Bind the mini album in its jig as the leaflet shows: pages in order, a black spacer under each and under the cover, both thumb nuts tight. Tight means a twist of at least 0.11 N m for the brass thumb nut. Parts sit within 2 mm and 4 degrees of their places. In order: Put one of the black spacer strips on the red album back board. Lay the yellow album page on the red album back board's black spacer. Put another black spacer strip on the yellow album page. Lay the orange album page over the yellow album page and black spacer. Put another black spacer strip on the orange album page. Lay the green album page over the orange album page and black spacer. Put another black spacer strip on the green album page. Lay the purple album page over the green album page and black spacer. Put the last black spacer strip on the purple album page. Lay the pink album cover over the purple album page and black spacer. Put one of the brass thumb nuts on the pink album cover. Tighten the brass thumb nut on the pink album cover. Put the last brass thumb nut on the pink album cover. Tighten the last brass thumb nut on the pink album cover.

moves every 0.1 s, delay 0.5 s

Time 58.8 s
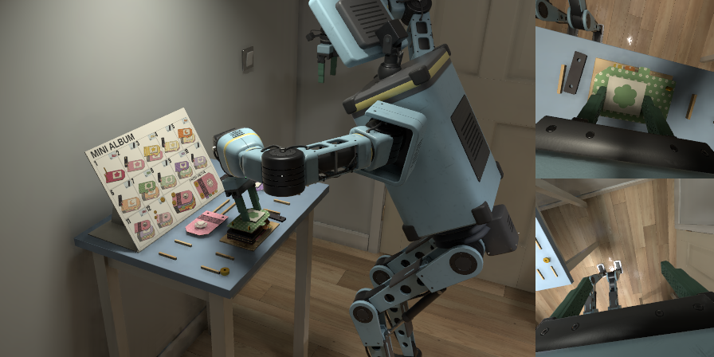C526 R554633741500600500546500589110e630572746 L488688581529595485454500411057e508627522

L500509500
L500506500500500500514
L500503500500500500511
hold
hold
hold
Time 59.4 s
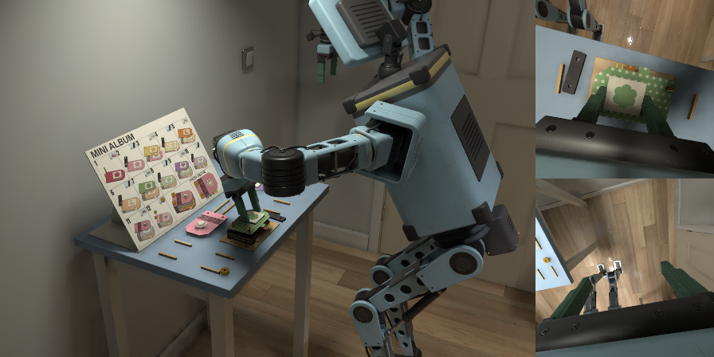C526 R554633741500600500546500589110e630572746 L488690581529595486454501411057e508627522

hold
L500492500
L500482500500500500503
L500468500
L499460504500498501489
L493467523501490502500
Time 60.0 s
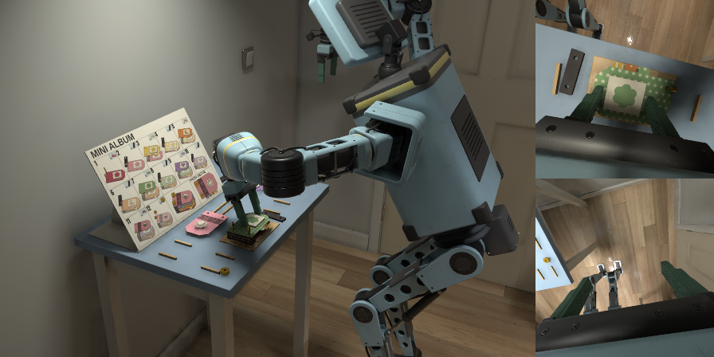C526 R554633741500600500546500589110e630572746 L488692581529595485454500411068e508628522

L487481543502482503481e482487527
L484493555501476504500e478488536
L482498560501473506493e478491539
L482502560501471506500e480495540
L481500560501471507492e482494542
